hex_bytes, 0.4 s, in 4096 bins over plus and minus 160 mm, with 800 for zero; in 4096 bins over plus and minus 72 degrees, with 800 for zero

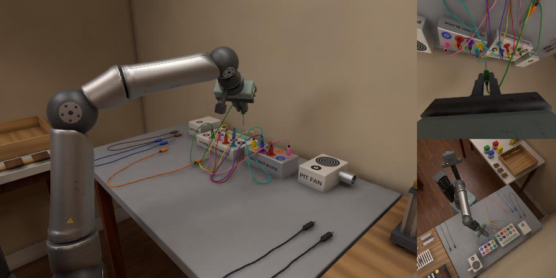R 97 245 874, 29 70 65, -92 0 40, 12. Base. Camera 469, -1 37 93, 100 3 0

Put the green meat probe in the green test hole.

6B6555A878317ED832FEC800800800
